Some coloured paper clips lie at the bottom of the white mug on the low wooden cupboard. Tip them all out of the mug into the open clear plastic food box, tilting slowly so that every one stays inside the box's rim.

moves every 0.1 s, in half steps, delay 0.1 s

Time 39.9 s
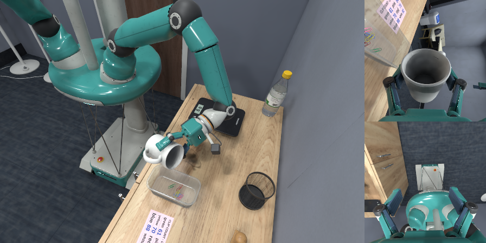C549 R378568353500600501407500538096e357528419 L493627326422531446465407497078e506554391

L512498531473518483500
L511496528473518483500
L511498528472520484500
L510500530472520484500
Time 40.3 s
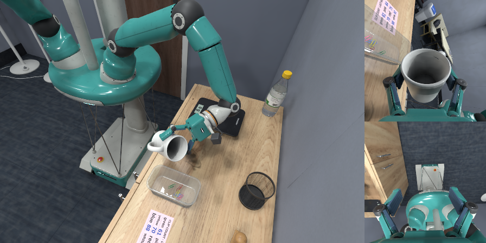C549 R378568354500600501407500538096e357528419 L496627333419531451452416526078e508554393

L510502530472518484500
L511502528472518484500
L511502528471518486500
L510502527471520486500
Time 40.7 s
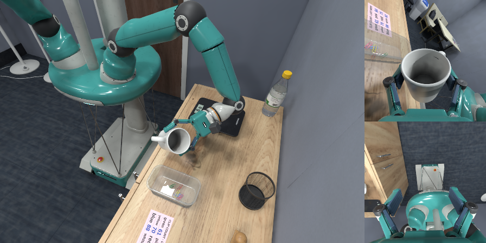C549 R378568354500600501407500538096e357528419 L499628339416531455448428547078e510556395

L509504524472520487500
L509504524472518487500
L509506524469518487500
L508506523469518487500
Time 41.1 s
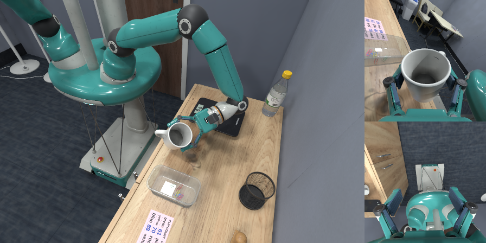C549 R378568354500600501407500538096e357528419 L501629345413531461451450571078e511558396

L507508520471518489500
L509508519469518487500
L507510520469520487500
L506514519471520489500
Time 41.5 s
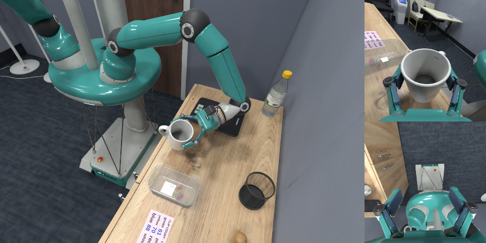C549 R378568354500600501407500538096e357528419 L503632349411531466457470585078e513561396

L507518518470518490500
L507524518470518490500
L505534516478512493500
L503540512490506497500
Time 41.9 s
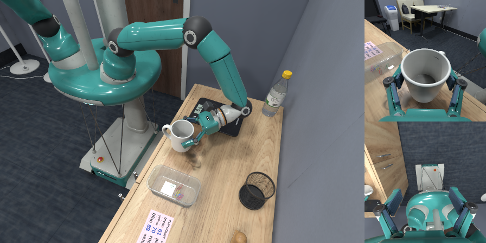C549 R378568354500600500407500538096e357528419 L504637353409531472470497595078e515566396

L504532508
L502518504
L499506502498500499500
hold
